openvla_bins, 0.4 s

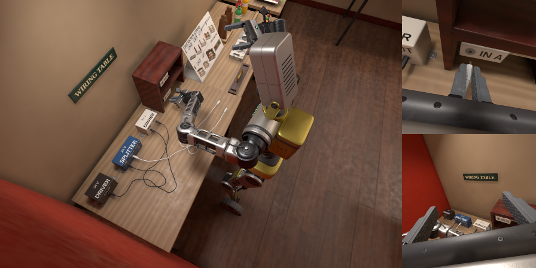R 127 -406 945, -98 21 -4, -21 -87 44, 110. L -176 -212 1387, -74 -5 67, 44 -79 43, 11. Base. Camera 1239, 1 -47 -88

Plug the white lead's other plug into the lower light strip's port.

128 128 128 128 128 128 255 124 127 129 128 126 124 0 128 128 128
